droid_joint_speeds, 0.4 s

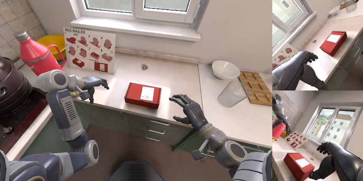R joints -41 -55 39 129 129 -17 -91, 366 -174 999, 62 43 -66, 65 20 73, 77, tips 15 1 125, 22 93 125, 4 93 125, -12 94 122, -28 94 107. L joints -1 25 16 114 24 -108 -36, 458 187 985, 5 -3 -100, -82 58 -5, 92, tips 14 7 125, 22 -100 126, 4 -100 126, -13 -101 122, -28 -98 106. Torso joints 612. Base. Head 0 52. Camera 107 -1 1466, 61 0 -79, 0 -100 0

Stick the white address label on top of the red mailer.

[-0.05, -0.08, 0.04, 0.05, -0.02, 0.07, 0.08, 0.17, 0.000, 0.000, 0.000, 0.000, 0.000, 0.000, -0.001, 0.003, 0.000, 0.000, 0.000, 0.000, 0.000, 0.000, 0.000, 0.01, 0.00, 0.01, 0.02, 0.00, -0.02, 0.01, 0.04, 0.000, 0.000, 0.000, 0.000, 0.000, 0.000, 0.000, 0.000, 0.000, 0.000, 0.000, 0.000, 0.000, 0.000, 0.000, 0.000, 0.000, 0.000, 0.000, 0.00, 0.00]
